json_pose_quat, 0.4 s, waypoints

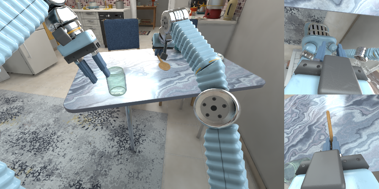R 716 -95 158, 68 14 -72, 12 -99 -7, 10. L 421 120 190, -5 -39 -92, 10 -92 39, 38. Camera 60 -15 390, 79 1 -61, 0 -100 -1
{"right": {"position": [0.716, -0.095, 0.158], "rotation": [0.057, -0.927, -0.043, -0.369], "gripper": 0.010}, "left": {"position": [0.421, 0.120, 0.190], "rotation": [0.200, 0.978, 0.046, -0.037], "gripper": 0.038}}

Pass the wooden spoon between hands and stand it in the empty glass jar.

{"right": {"position": [0.605, -0.061, 0.262], "rotation": [0.236, -0.921, 0.027, -0.310], "gripper": 0.000}, "left": {"position": [0.499, 0.092, 0.205], "rotation": [0.418, 0.901, 0.092, -0.073]}}
